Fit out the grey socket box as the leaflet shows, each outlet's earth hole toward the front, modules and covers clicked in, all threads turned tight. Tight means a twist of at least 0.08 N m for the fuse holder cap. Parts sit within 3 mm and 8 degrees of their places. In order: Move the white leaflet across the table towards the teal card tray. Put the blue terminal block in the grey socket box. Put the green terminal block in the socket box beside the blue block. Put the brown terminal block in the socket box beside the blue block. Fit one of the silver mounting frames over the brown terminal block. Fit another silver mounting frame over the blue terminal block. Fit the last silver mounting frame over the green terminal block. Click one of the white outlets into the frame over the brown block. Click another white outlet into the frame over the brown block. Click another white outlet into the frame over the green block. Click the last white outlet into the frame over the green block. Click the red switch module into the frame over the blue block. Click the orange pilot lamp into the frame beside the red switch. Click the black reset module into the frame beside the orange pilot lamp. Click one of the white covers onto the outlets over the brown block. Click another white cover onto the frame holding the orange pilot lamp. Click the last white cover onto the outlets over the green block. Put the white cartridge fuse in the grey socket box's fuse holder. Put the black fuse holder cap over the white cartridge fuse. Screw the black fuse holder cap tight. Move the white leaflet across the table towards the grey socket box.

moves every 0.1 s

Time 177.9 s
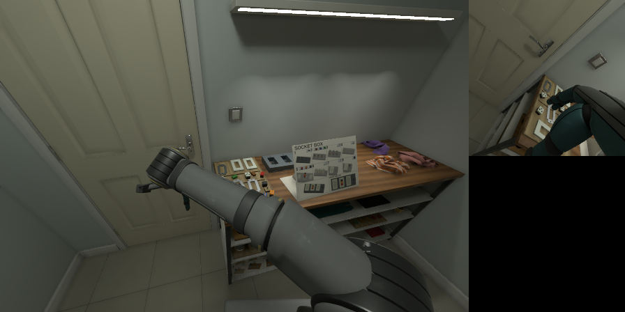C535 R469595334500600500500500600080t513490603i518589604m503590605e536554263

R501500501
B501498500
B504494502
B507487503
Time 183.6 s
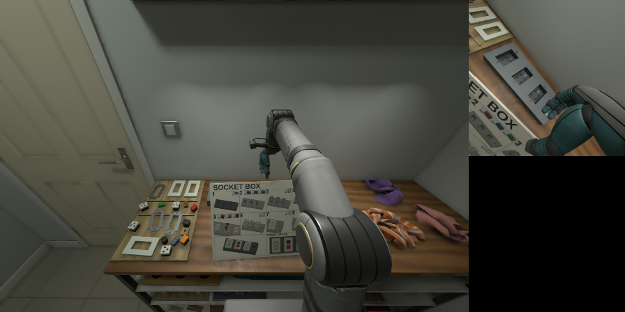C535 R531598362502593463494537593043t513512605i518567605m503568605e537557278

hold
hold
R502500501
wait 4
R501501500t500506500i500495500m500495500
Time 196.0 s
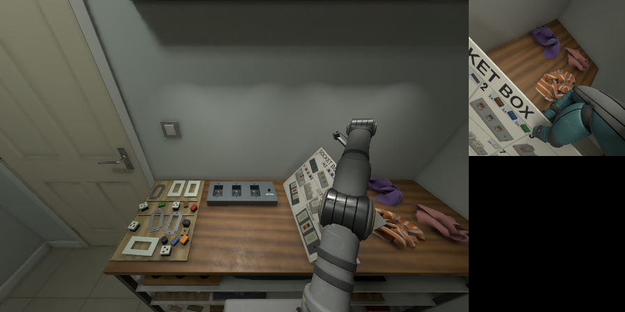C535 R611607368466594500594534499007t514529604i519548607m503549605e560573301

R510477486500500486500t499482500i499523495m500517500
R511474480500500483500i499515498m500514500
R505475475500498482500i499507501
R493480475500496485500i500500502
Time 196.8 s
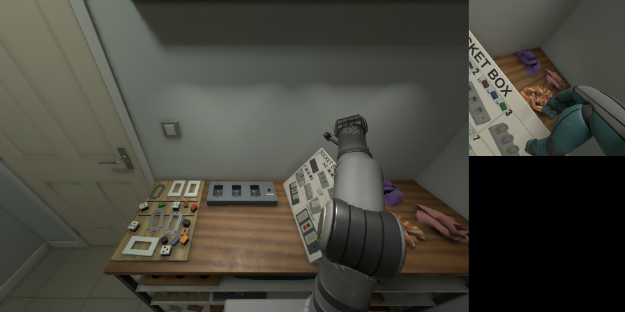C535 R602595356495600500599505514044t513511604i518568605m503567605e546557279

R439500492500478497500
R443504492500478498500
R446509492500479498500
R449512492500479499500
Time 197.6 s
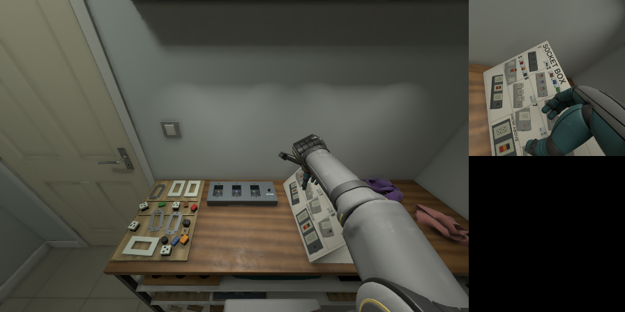C535 R567602351500600500581499559044t513511604i518568606m503567605e545554254

R481510498500491501500
R488507499500494501500
R494504500
hold
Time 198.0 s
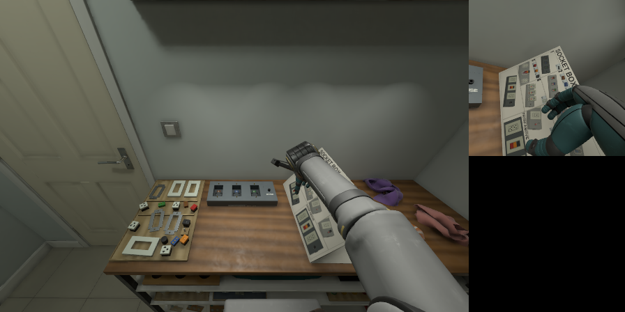C535 R562604350500600500576500565044t513511604i518568606m503567605e546554252

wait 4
R501500501
hold
hold
R501500501t500499500i500501500
Rt500495501i499506501m500492498
Rt500487501i497514501m501476482
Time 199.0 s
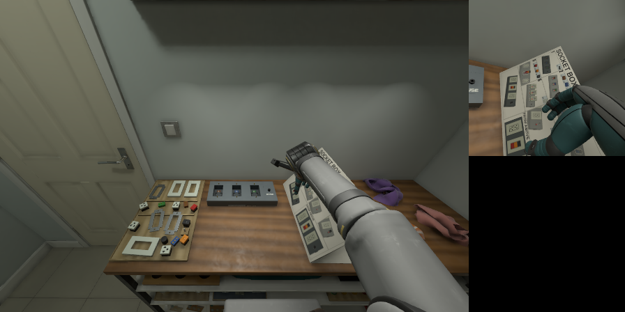C535 R562605350500600500575500566046t513508605i517572606m503563604e546554252

Rt500482499i495518498m502471466
Rt500484498i496514497m502481466
Rm501492478
hold
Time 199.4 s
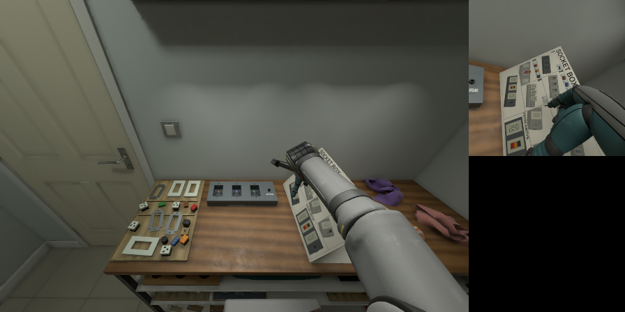C535 R562605350500600500575500566058t512491604i513586605m505538568e546554252

Rm500499494
hold
hold
hold
R499500501500499500500t500503501i500499500
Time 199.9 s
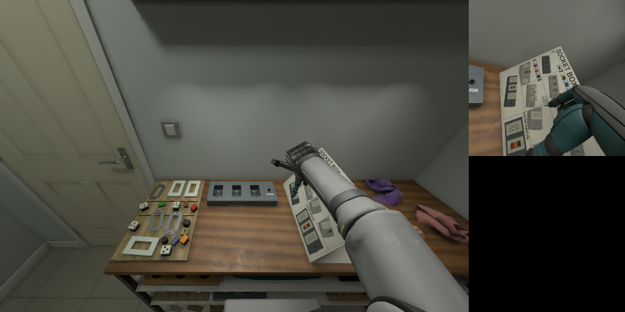C535 R562605350500600500575500566059t512490603i513587605m505537563e546554252

R493502502500496500500t500510501i500494501
R484506504500492500500t500515501i500489500
R467513507500484500500t500513500i500491499
R451519509500477500500t500510500i500494499
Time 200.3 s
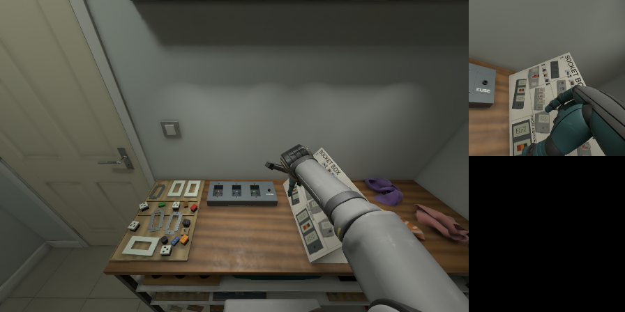C535 R555607351500600500567500574038t513505605i513574605m505537563e546554252

R436525509500470500500t500511500i500493499
R427528508500466500500t500513500i500489500
R422530506500464500500t500511500i500488500
R420530504500464500500t500502500i500497500
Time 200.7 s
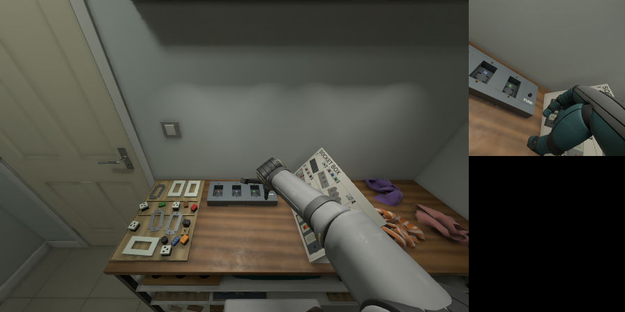C535 R531617354501600500534500594020t513517605i513563605m505537563e545554254

R420530501500465501500t501512497i501487497m500500498
R420530498500465501500t500502500i500496500m501500500
R420531494500465501500t501508499i501491499m500500499
R420531491500465501500t501517495i502483495m500500498
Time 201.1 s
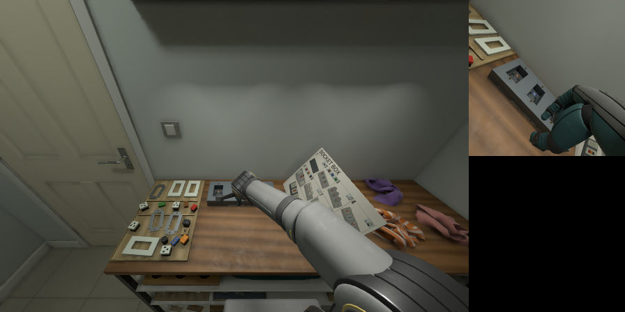C535 R504627353501600500494500600009t513524604i514555604m505537561e542554260

R421530489500465501500t500497501i499503501m500500501
R421530486500466501500
R422530483500466501500
R423530480500466501500
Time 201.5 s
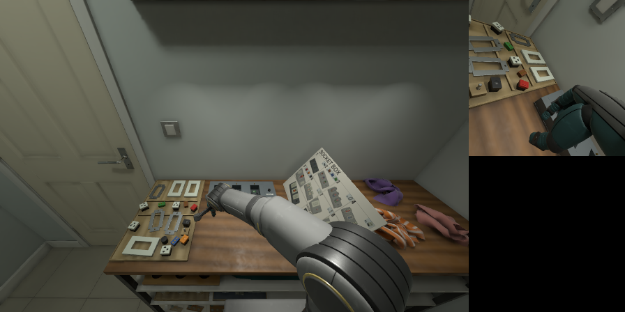C535 R480636349501600500460500592013t513521605i513558606m506537562e535555269

R424530477500465501500i500501500
R425530475500466501500
R430530474499467501500e472517532
R437530474499470501500e474519531
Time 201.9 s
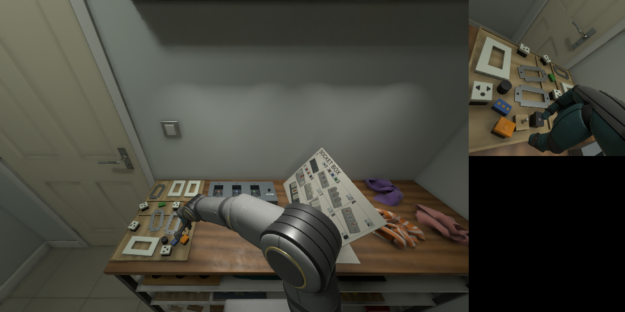C535 R452647339501600500425501566016t513519605i513559606m506537563e526559279

R452533479500477501500
R467534485500484501500
R482526492500491501500
hold
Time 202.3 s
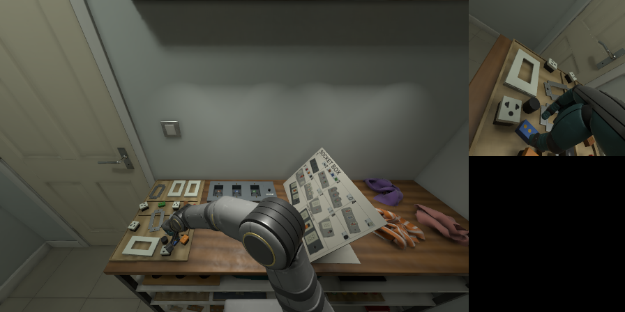C535 R441658334501600500414501551016t513519605i513559606m506537563e518565287

hold
hold
hold
R502506500500501501500
R502513499
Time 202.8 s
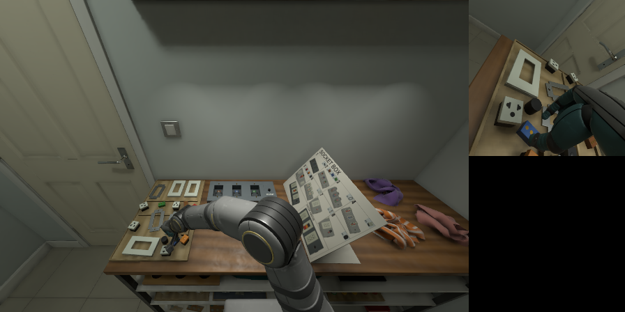C535 R441658334500600500414500550016t513519605i513559606m506537563e518566288

R502520499
R502520499
R502514500500501500500
R502507500
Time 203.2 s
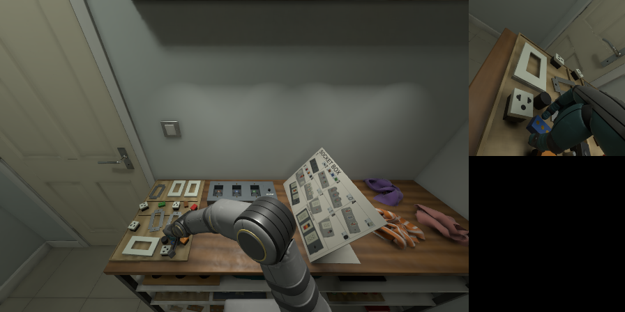C535 R441665333500600500414500551016t513519605i513559606m506537563e516568290

hold
R501500500
hold
Rt500505500i500496500
Rt500507500i500494500
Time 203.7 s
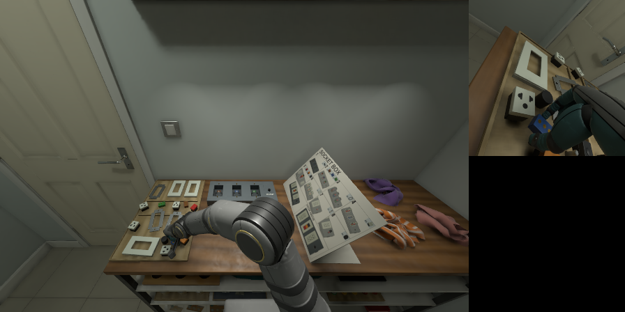C535 R441665333500600500414500552015t513520605i513558606m506537563e515568290

R501500500i500494500
Rt500506500i500494500
Rt500504499i500496499
Rt500509497i501491497m500500498
R501499501t501515495i502486495m500500497
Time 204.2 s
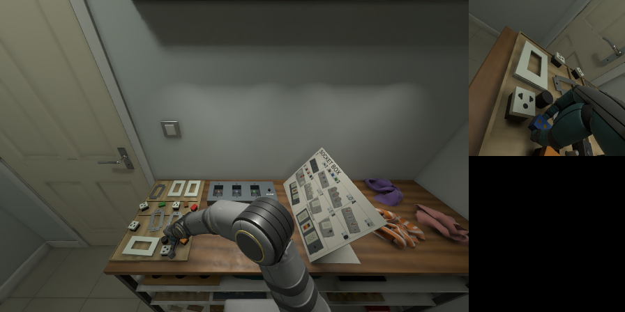C535 R441666333500600500414500552007t513525605i513554606m506537562e515568290

R501494501t502516494i503485494
R501486501t502516495i503484495m500500497
R504471504500501500500m500500497
R510458509500504500500t501516495
